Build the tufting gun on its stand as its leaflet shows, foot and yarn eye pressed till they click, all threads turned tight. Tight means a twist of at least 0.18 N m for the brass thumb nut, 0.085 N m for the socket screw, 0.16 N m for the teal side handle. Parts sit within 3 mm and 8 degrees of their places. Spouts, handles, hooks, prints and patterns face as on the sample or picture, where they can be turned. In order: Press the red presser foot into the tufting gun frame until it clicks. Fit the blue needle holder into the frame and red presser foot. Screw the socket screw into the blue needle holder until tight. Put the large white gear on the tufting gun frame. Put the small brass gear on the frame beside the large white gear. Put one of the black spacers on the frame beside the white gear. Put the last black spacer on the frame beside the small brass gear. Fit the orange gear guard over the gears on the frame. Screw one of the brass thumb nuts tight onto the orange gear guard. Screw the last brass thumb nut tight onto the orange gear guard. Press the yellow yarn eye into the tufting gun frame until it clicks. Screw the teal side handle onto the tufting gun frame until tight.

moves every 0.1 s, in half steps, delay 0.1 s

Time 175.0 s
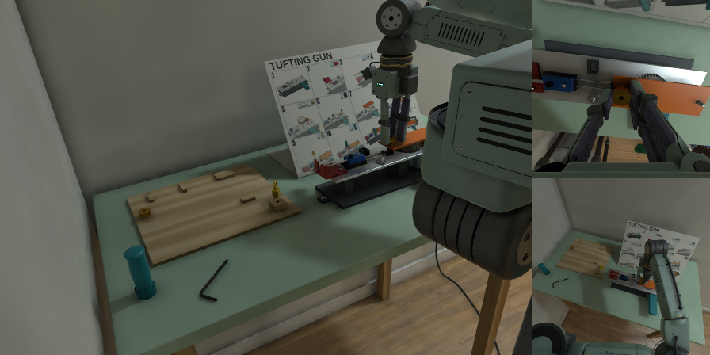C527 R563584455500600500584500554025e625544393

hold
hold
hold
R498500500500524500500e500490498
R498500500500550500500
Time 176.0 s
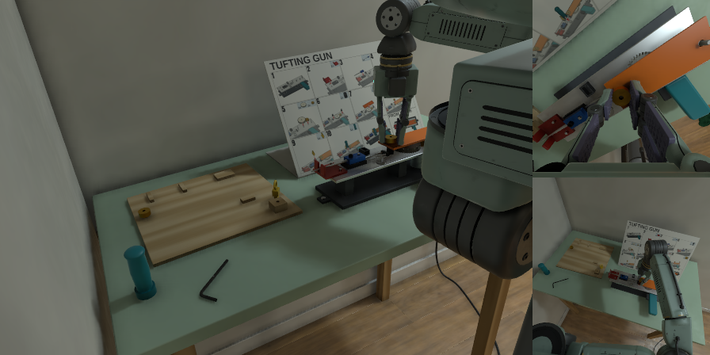C527 R563584455500600500597500475024e625539391

R498500500500616500500e494464489
R498500500500616500500
R498500500500614500500e494468491
R498500500500612500500e497480494
R498500500500614500500
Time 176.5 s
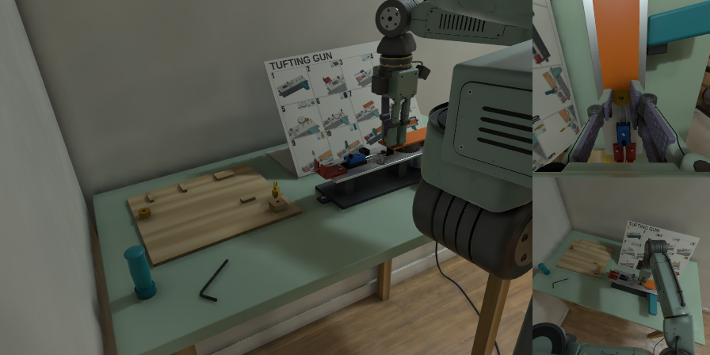C527 R563584455500600500528500404024e623531389

R500500500500614500500
R500500500500614500500e500506502
R500500500500614502500
R500500500500614502500e502508502
R500502500500614500500
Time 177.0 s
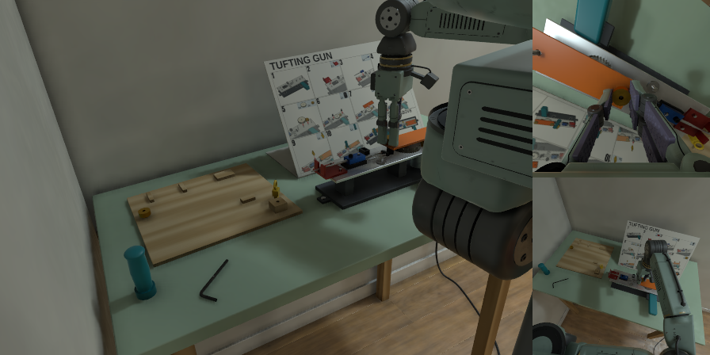C527 R563584455500600500433500426024e623529388

R500502500500614500500e500498500
R500502500500616500500e502508502
R500502500500616500500
R500502500500614500500e498498500
R500502500500612500500e500500500
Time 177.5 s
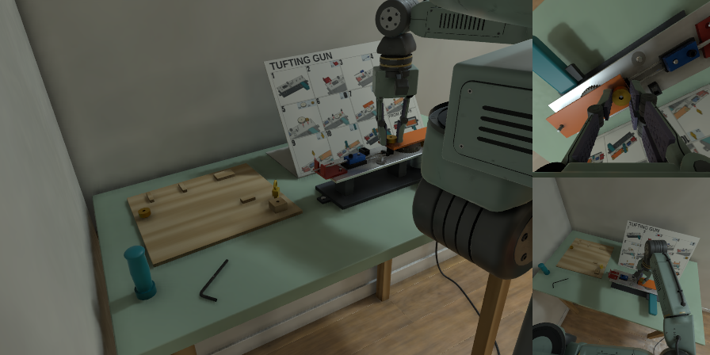C527 R563584455500600500402500520024e623529388

R500502500500614500500
R500502500500614500500e502504500
R500502500500614500500
R500502500500614500500e502508502
R500502500500616500500
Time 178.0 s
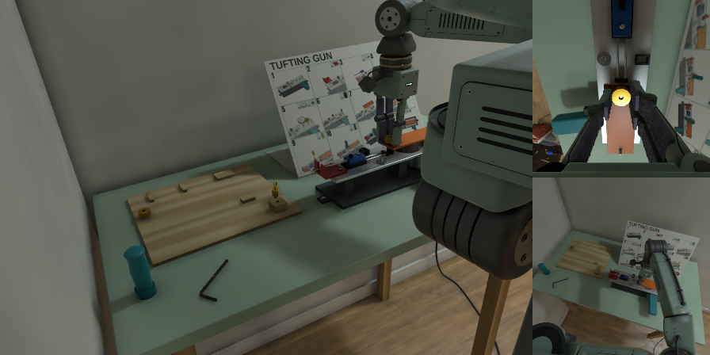C527 R563584455500600500467500594024e623529388

R500502500500608500500
R500502500500590500500
R500502500500568500510
R500502500500540500509
R500502500500520500500
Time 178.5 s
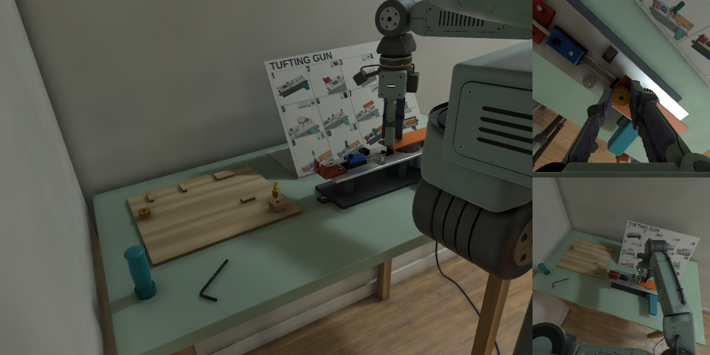C527 R563584455500600500545500590026e622526387

hold
R500498500
hold
hold
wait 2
R500500500500478500500
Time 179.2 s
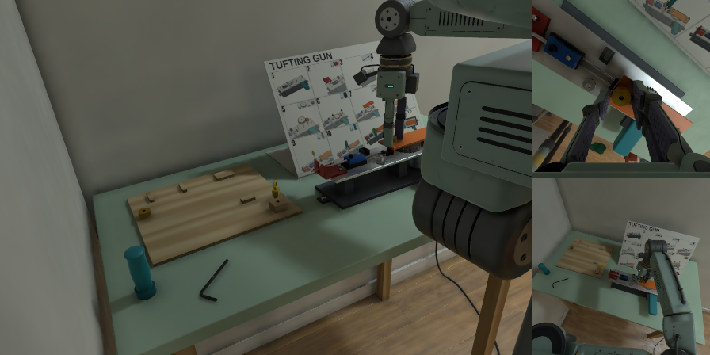C527 R563584455500600500549500587033e622525387

R500500498500452500500e505512503
R500500500500424500500
R500500500500404500500e509530506
R500500500500394500500
R500500500500392500500e506530509
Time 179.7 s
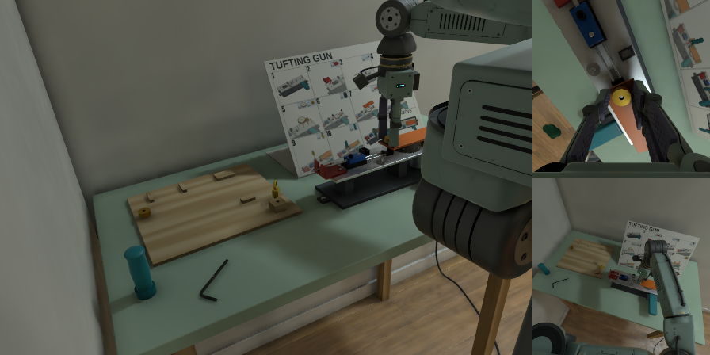C527 R563584455500600500490500600033e623530388

R498500500500392500500
R500500500500392500500e504530509
R500500500500392500500
R500500500500390500500e501524508
R500500500500392500500e500500500
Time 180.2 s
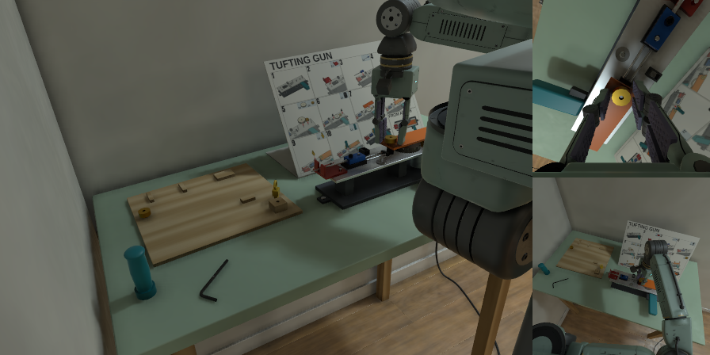C527 R563584455500600500412500547033e625539391

R500500500500390500500e500492498
R500500500500390500500
R500502500500392500500e501512504
R500502502502392500500e499490496
R500500500502392500500e498490498
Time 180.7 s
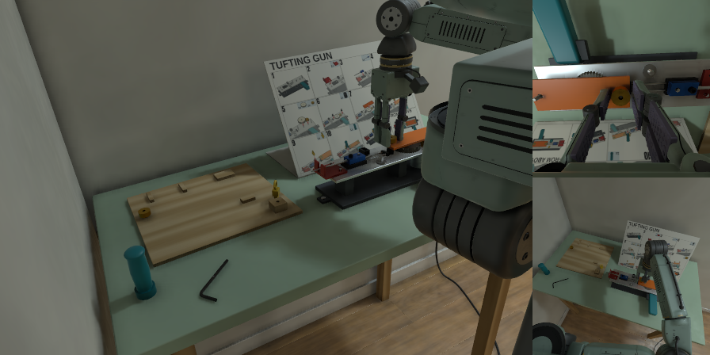C527 R563584455499600500412499452033e625541392

R500498500500390500500
R500500500500392500500e498496500
R500500500500414500500e499488496
R500500500500436500467
R500500500500462500500
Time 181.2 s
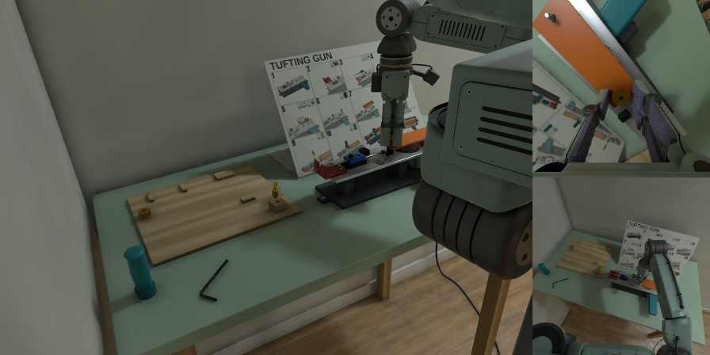C527 R563584455500600500481500402033e625539391

R500502500500480500500e500500500
R500500500
hold
hold
hold
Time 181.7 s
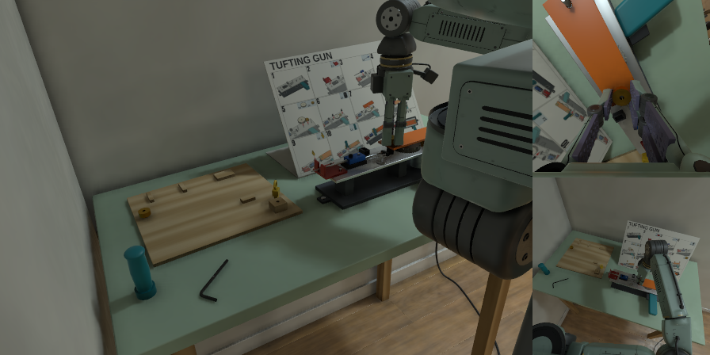C527 R563584455500600500494500400024e625540391

hold
R500500498500524500500
R500500498500554500500
R500500498500584500500e499476492
R500500498500608500500
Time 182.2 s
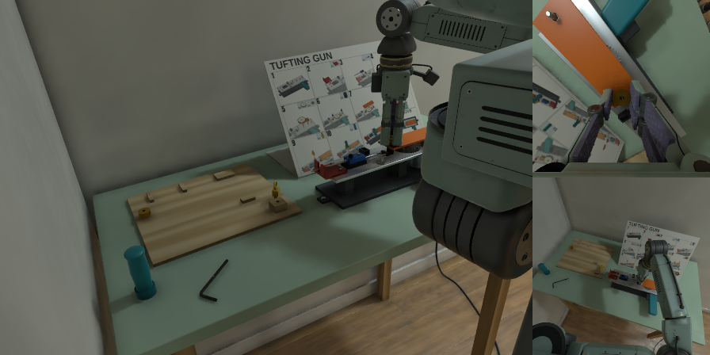C527 R563584455500600500470500405024e625539391

R500500498500618500500e494464489
R500500498500620500500
R500500498500624500500e492458487
R498500498498620500500e495478495
R498500498498618500500e498494500
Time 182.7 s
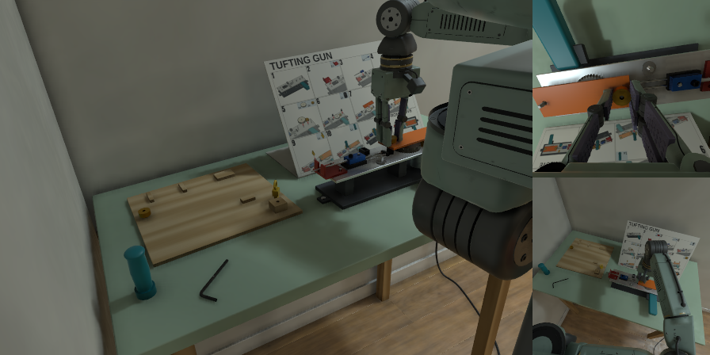C527 R563584455500600500402500480024e623530388

R498500498500616500500
R498500498500590500500e500504502
R498500500500566500500
R498500500500552500500
R498500500500548500500
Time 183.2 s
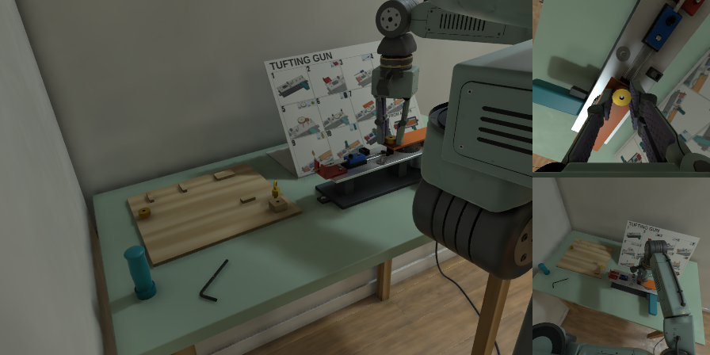C527 R563584455500600500419500558024e623530388

R498500500500548500500
R498500500500548500500e503510504
R498500500500546502500e505522507
R498500500500546502500
R498500500500548500500
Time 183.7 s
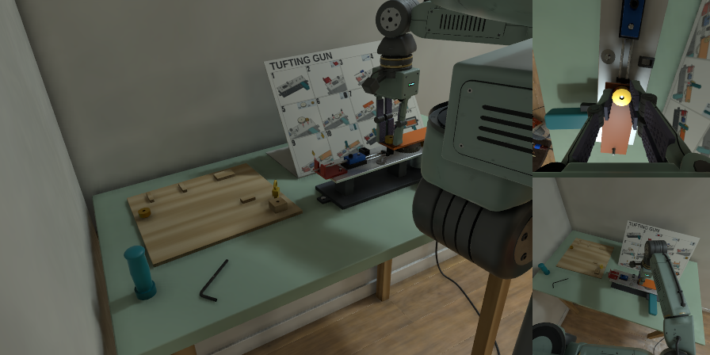C527 R563584455500600500450500586024e623530388

R498500500500546500500
R498500500500530500500
hold
hold
hold
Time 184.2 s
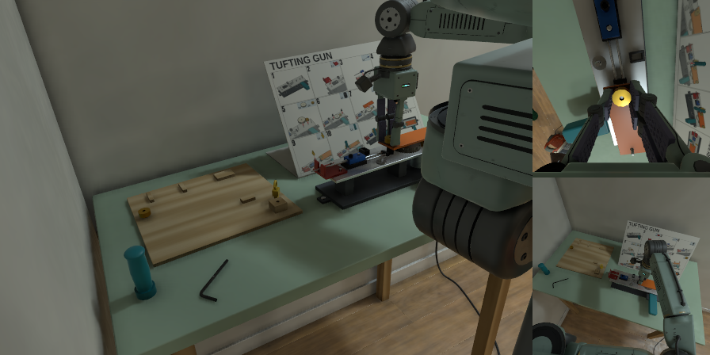C527 R563584455500600500473500596024e623529388

R500500500500506500500
R500500500500510500500
R500500500500512500500
R500500500500510500500
hold
hold
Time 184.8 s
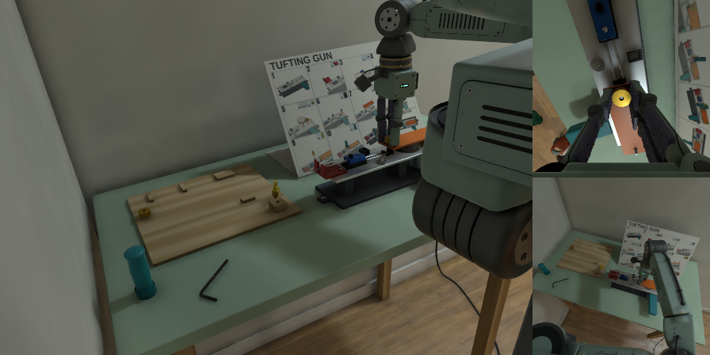C527 R562584455500600500480500598024e623528388

R500500500500502500510
R500500500500502500509
hold
hold
R500496500
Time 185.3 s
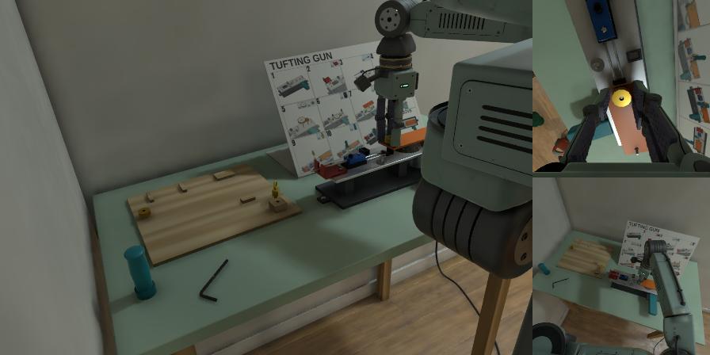C527 R562584455500600500481500598033e623528388

R500486500
R494476499500498500500
R477476496500492500500
R456484494500484500504
R433490490500474500500e473490529
